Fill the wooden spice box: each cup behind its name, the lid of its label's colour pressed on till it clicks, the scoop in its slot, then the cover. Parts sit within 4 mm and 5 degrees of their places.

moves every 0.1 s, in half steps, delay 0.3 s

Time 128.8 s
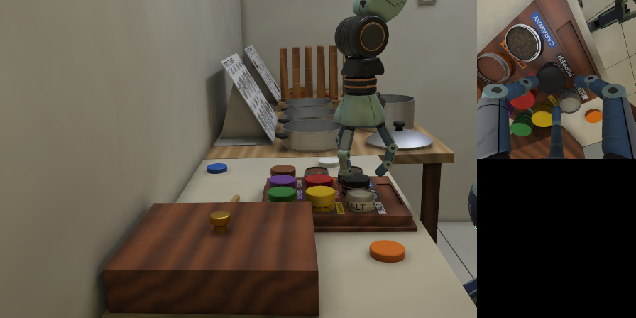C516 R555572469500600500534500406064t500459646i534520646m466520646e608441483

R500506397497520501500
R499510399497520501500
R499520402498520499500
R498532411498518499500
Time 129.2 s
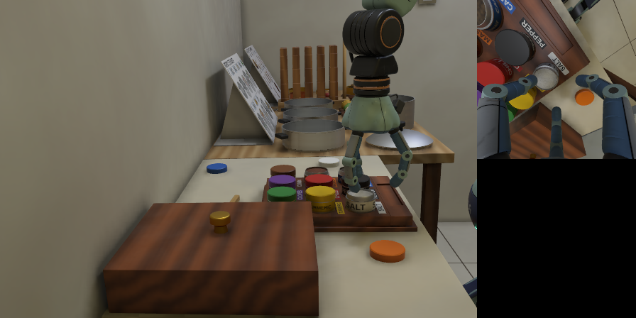C516 R555570449500600501521501402070t500457646i537521647m463521647e605443477

R499540440498512499500
R500544467497506501500
R499532487
R499518497
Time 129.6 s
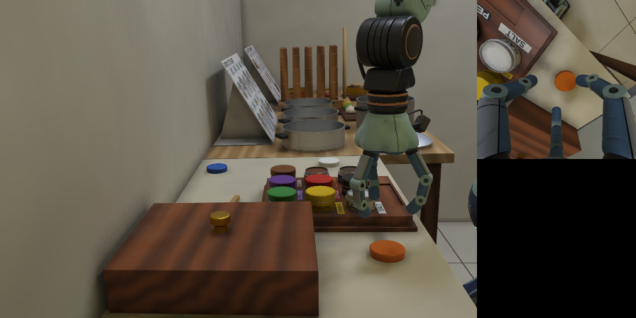C516 R554575425500600501505501400070t500457646i537521647m463521647e598448466

hold
hold
hold
R500512500
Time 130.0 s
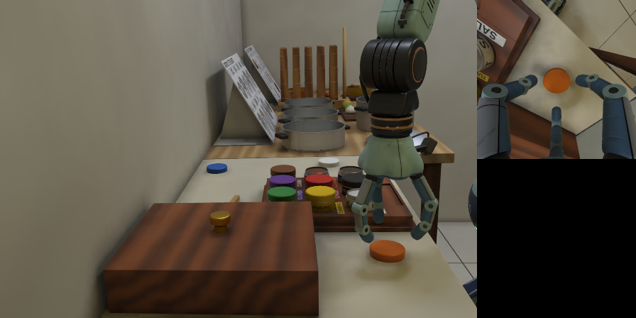C516 R554582421500600500502500400070t500457646i537521647m463521647e594452461

R500524500
R500532500
R500536500t500506500i495497500m505497500
R500530500t500503500i495497499m505497499
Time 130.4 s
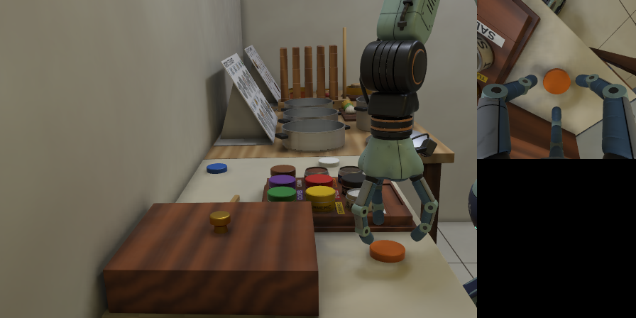C516 R554583421500600500502500400070t500457646i537521647m463521647e593452461

R498518499t500515496i481489494m519489494
R500508500t500505500i496498500m504497500
R500504500t500500501i502501501m498501501
Rt500511498i486491496m514492496
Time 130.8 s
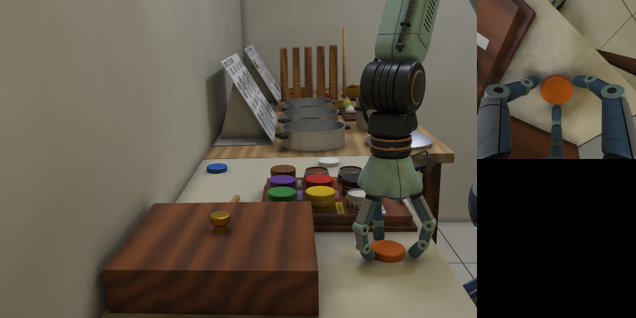C516 R554590421500600500502500400062t500461646i534520647m466520647e589456458

Rt500524491i470482485m532482484
Rt500533484i461477474m539477474
Rt500531486i464479478m535480478
R500502500t500527489i468482482m531483482
